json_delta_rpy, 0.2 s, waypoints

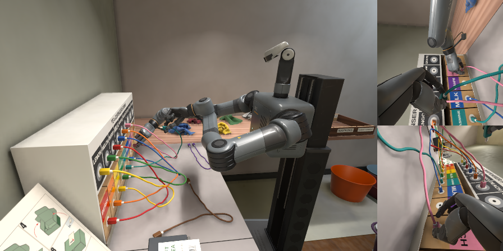R 763 -162 76, 69 12 -71, 4 98 21, 12, tips 16 27 123, 25 68 125, 6 43 70, -13 41 63. L 577 -34 233, 69 38 -61, -61 76 -22, 1, tips 16 -34 123, 25 -59 124, 6 -45 64, -14 -43 56. Base. Camera 480 913 567, -1 -94 -33, -100 1 1

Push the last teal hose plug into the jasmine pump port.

{"right": {"position": {"x": 1.3, "y": -3.6, "z": 10.9}, "rotation": {"roll": -1.1, "pitch": -1.1, "yaw": -1.5}, "grip": 0.13, "thumb": {"thumb_x": 0.4, "thumb_y": -0.5, "thumb_z": 0.1}, "index": {"index_x": 0.7, "index_y": -0.3, "index_z": 0.1}, "middle": {"middle_x": 0.0, "middle_y": 0.6, "middle_z": 4.0}, "ring": {"ring_x": -0.1, "ring_y": -0.2, "ring_z": 3.2}}, "left": {"position": {"x": 36.9, "y": -22.1, "z": 29.6}, "rotation": {"roll": -0.6, "pitch": 2.8, "yaw": -0.5}, "grip": 0.00, "thumb": {"thumb_x": 4.0, "thumb_y": -15.9, "thumb_z": -5.1}, "index": {"index_x": -2.0, "index_y": 16.6, "index_z": -6.9}, "middle": {"middle_x": 0.0, "middle_y": -0.1, "middle_z": 0.0}, "ring": {"ring_x": 0.1, "ring_y": 0.0, "ring_z": -0.1}}}
